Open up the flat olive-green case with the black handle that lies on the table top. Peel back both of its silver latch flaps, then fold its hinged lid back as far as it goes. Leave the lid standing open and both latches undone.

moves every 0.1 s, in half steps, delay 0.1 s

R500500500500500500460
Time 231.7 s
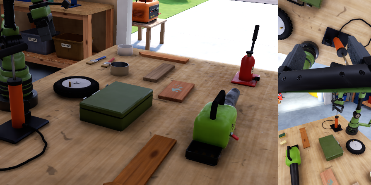C523 R420586575526597498507496400094

R507514504499494498460
R520536509495484495460
R535564516490472491460
R544584520484464490473
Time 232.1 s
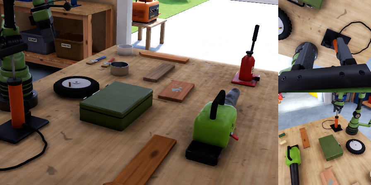C523 R423592576528596498515493401031

R551594526480460489500
R552598528479458486500
R552598528476460488500
R550598530473462491500
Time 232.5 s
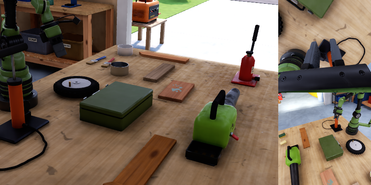C523 R432609580536593494537480409025

R548596529469462494500
R546596529466460495500
R544594528464458497500
R544592530464456497500
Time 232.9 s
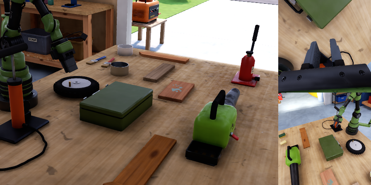C523 R441626585541590485556462426025

R543592532464456495500
R546594537465458493500
R542588536467462491500
R535574530470470494500
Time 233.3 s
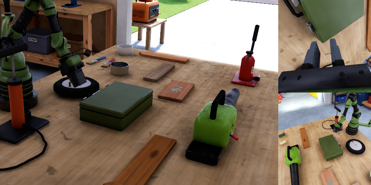C523 R447640590547585478568449448025

R523552521478480496500
R513528512488488497500
R505512505
hold
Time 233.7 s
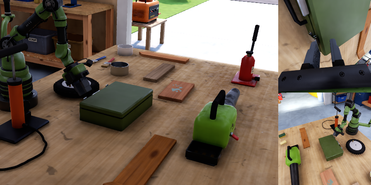C523 R451649593552581474572442463025

hold
hold
R483510508
R472522513500502500500
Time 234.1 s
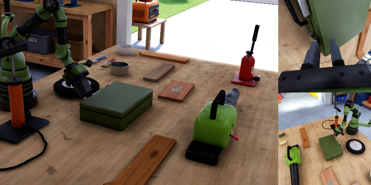C523 R451649594553581474572441464025

R474532512
R488536505
R500532500
R502526501
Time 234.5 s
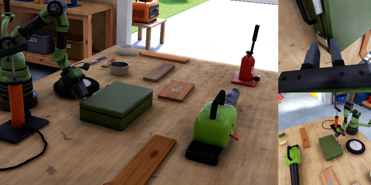C523 R448654595552581474572441463025

R498520501
R493516504
R485518509
R481520509
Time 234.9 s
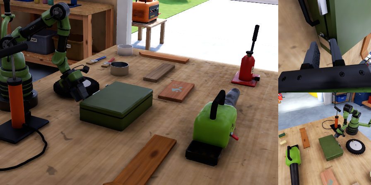C523 R447657596553580473571440463026

R479524511
R481528509
R486524507
hold
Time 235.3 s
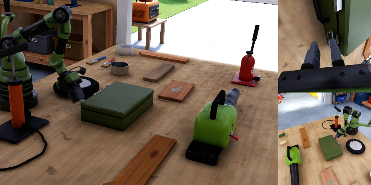C523 R443660597553580473572441463026

R498494501
R503478505
R518466525506498502500
R534460552510494503500
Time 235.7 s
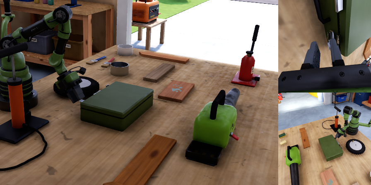C523 R444658599552581474572442463025

R549464579514492502500
R558470594516490502500
R562478603518490503500
R563484606518490503500
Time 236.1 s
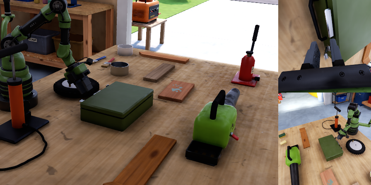C523 R452653611552583482574445462025

R563488606518490501500
R561492605518490501500
R557496598518490501500
R550498586516492502500
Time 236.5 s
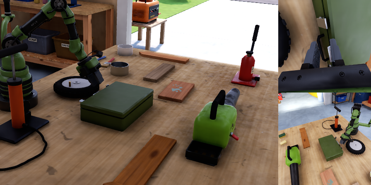C523 R463651629552585494577450461025

R535498557512494501500
hold
hold
hold
